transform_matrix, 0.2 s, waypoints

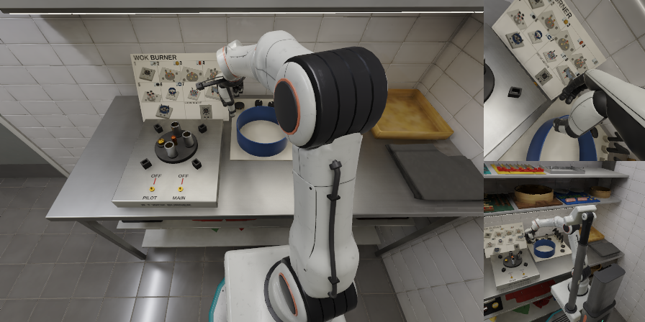R 720 133 156, 1 -12 -99, 98 21 -1, 52, tips 21 30 176, 33 103 178, 9 103 178, -14 57 94, -30 55 85. Base. Camera 16 150 711, 60 -6 -80, -10 -100 0
matrix: -0.208 0.978 0.012 0.720 0.970 0.208 -0.125 0.133 -0.124 -0.015 -0.992 0.156; gripper: 0.052; thumb: 0.021 0.030 0.176; index: 0.033 0.103 0.178; middle: 0.009 0.103 0.178; ring: -0.014 0.057 0.094; little: -0.030 0.055 0.085
base: 0.000 0.000 0.000

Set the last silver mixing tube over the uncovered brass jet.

matrix: -0.264 0.964 0.042 0.755 0.950 0.267 -0.160 0.081 -0.166 -0.003 -0.986 0.150; thumb: 0.022 0.030 0.176; ring: -0.014 0.057 0.093
